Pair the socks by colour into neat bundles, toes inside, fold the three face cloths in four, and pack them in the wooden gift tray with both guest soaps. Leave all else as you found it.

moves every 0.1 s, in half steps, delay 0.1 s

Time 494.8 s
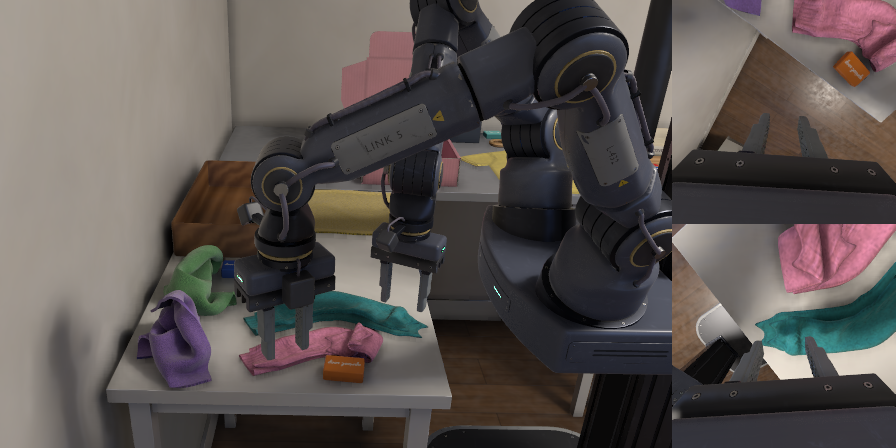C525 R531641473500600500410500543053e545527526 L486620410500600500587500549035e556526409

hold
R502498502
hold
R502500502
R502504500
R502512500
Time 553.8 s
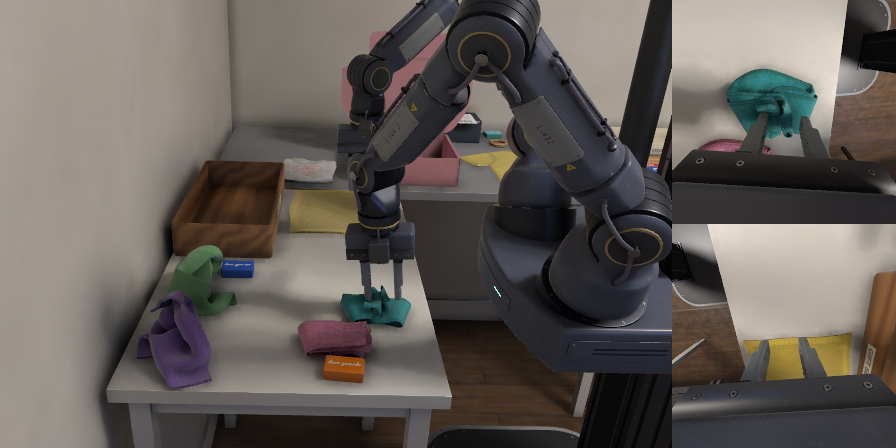C525 R516620547500600500400500500036e571514578 L523642479510599499599490487040e544525436

L473476503502490513500
L465486503500490510489
L465498503500490508500
L473506503501492506497
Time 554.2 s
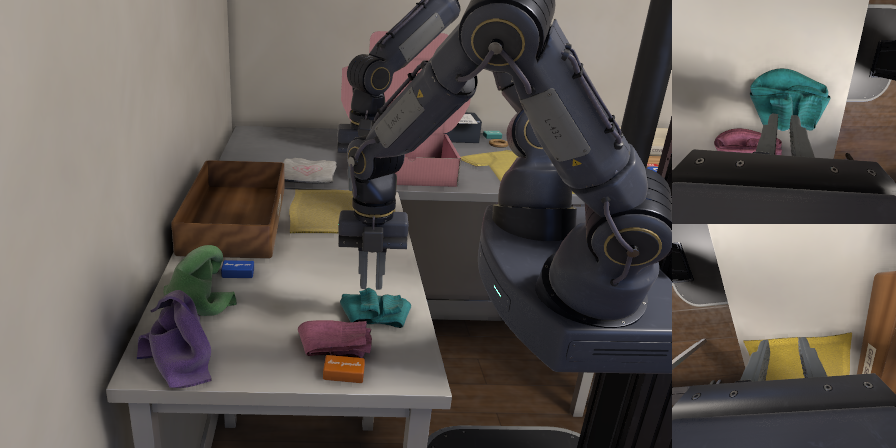C525 R516620547500600500400500500036e571514578 L516637480502600500600498494015e548522436

L481508502502494502500
L489506502500496500500
hold
L500500500
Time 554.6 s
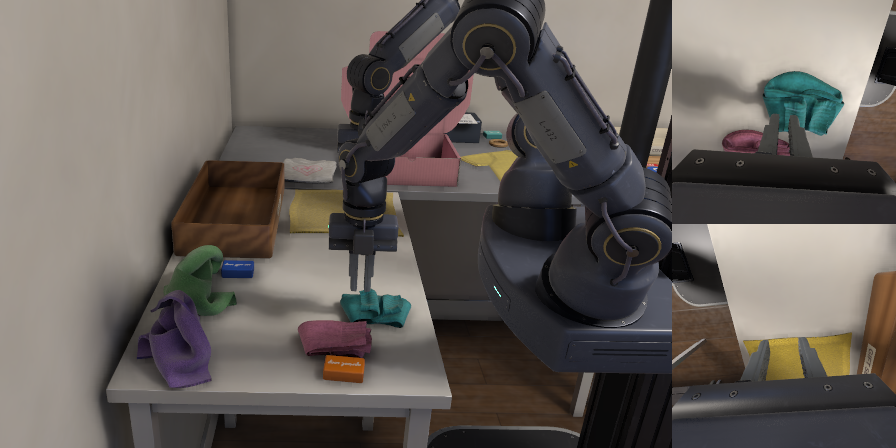C525 R516620547500600500400500500036e571514578 L513639481501600500600499498012e546524438

hold
hold
L501504496500498498500
L501510496501498496500
L499518494500500490500
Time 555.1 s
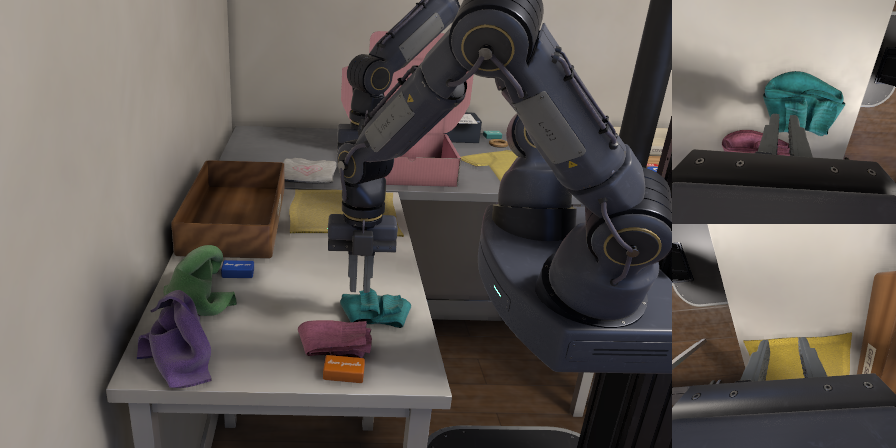C525 R516620547500600500400500500036e571514578 L513640480502600500600498499012e545524438

L499524494501500486500
L499526496501500484500
L500524498499500484500
L502520500499500485500
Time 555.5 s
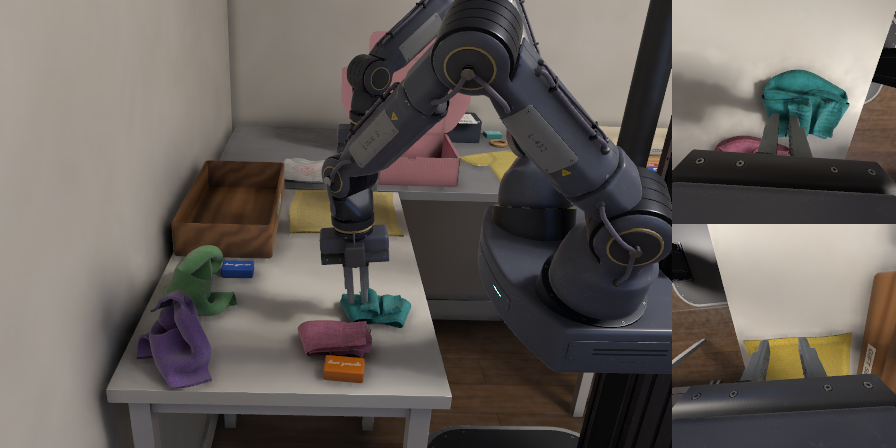C525 R516620547500600500400500500036e571514578 L512645479512599500599488499012e540529437

L502514500500500490500
L502506498501500494500
L502502498
hold
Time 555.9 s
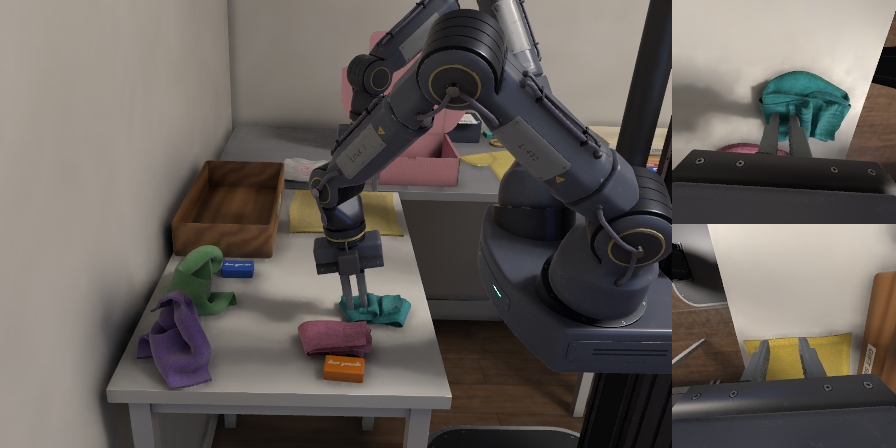C525 R516620547500600500400500500036e571514578 L512648479519598500598481499012e536534437

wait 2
L502500500500500500509
L502500500500500500518
L506498499499500504500
L510498500500500510527
L512498500500500510500
L513498498500500508509
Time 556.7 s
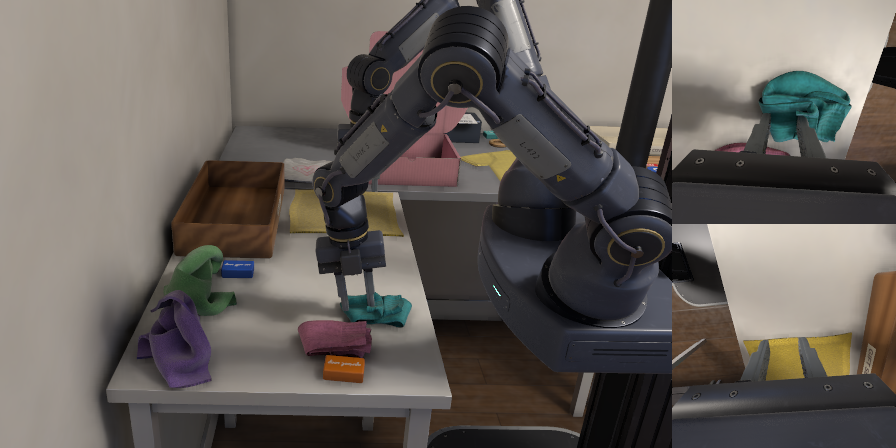C525 R516620547500600500400500500036e571514578 L513648480516599500599484499039e537533437

L511498498499500506500
L513498498499500506509
L512498500
L513498498500500502508
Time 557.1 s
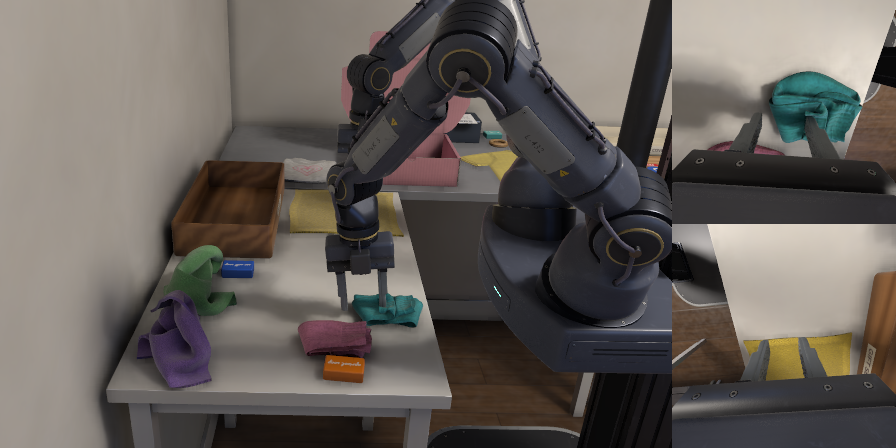C525 R516620547500600500400500500036e571514578 L515647480511599500599489499057e539530438

L513498498502500502500
L513498498502500502509
L513500498500500502500
L512500500500500502500
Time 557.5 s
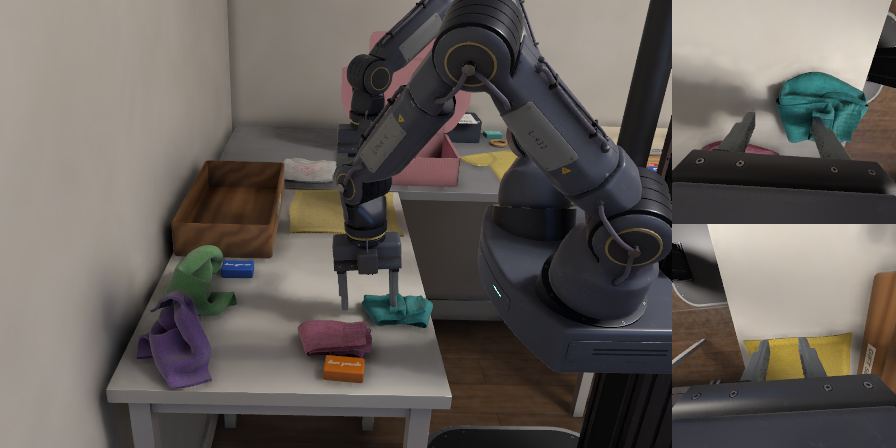C525 R516620547500600500400500500036e571514578 L517647479509600500600491499074e541528438

L512498500500500502500
L511498498
L509498498
hold
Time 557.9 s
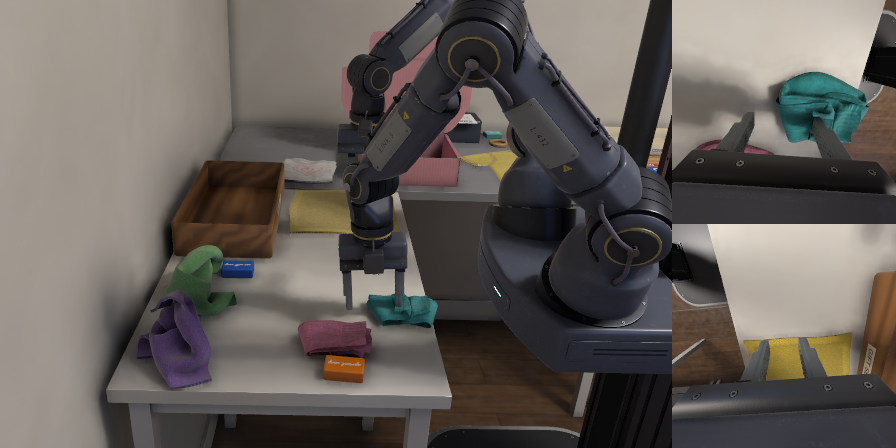C525 R516620547500600500400500500036e571514578 L519647479508600500600492499074e542527439

hold
hold
L502498500501500504500
L502496500500500510493
L504494501501500516500
